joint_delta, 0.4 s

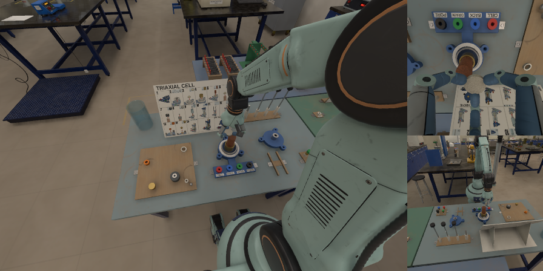R joints -3 9 118 1 45 -58, 392 24 166, 0 1 -100, 50 87 1, 33, tips 0 -25 132, 21 12 132, -21 12 132. Torso joints 272. Base. Camera 43 198 683, 56 -9 -82, -16 -99 0

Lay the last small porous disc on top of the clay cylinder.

R534518511501472465486t500503498i493496497m506497497
